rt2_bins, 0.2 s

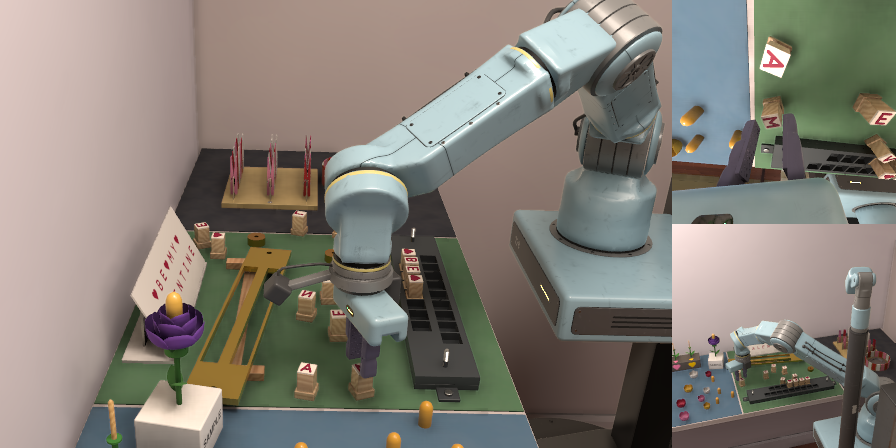R 499 432 50, 0 1 -100, 36 -93 -1, 28. Camera 559 1169 540, -4 -91 -41, -100 2 4

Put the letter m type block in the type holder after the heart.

0 128 129 120 128 128 128 155
